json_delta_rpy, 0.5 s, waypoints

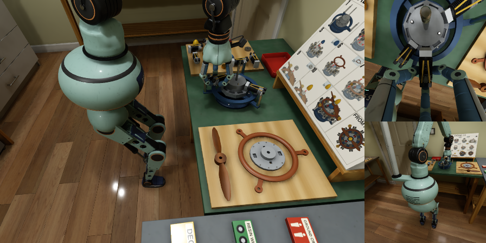R 338 -198 905, 2 2 -100, -17 -98 -3, 21, tips 0 -19 146, 18 11 145, -13 8 144. Base. Camera 194 -765 1342, 3 67 -74, 100 -8 -4

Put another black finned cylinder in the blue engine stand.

{"arm": {"position": {"x": -1.4, "y": -0.6, "z": -25.3}, "rotation": {"roll": -0.3, "pitch": -0.2, "yaw": -0.8}, "grip": 0.04, "thumb": {"thumb_x": 0.0, "thumb_y": 20.0, "thumb_z": -11.0}, "index": {"index_x": -22.2, "index_y": -16.7, "index_z": -15.0}, "middle": {"middle_x": 18.0, "middle_y": -11.0, "middle_z": -11.0}}, "base": {"forward": 0.0, "left": -0.2, "turn_left": 0.0}}
